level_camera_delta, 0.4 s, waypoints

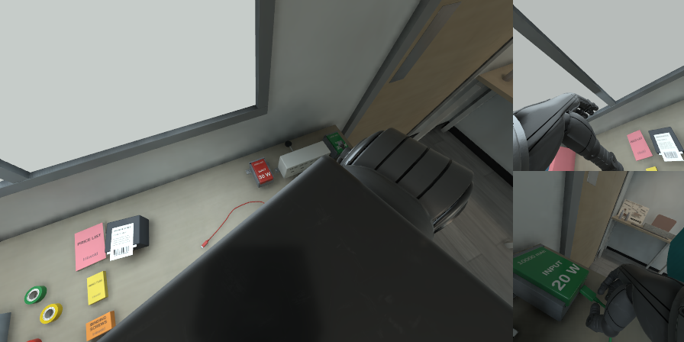R 425 766 476, -14 94 32, 92 0 39, 8, tips 14 25 90, 15 54 92, 5 36 61, -9 34 53, -18 33 47. L -516 219 44, 0 100 0, 64 0 -77, 81, tips 13 10 103, 18 -89 104, 3 -90 105, -11 -90 102, -24 -88 86. Base. Head -40 62. Camera 807, 0 88 47, 100 0 0

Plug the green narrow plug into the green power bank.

R499500500500500500495t501504500i501495500m500500501r500499503l501500503 L500500500500500500500 B500500500 E501500
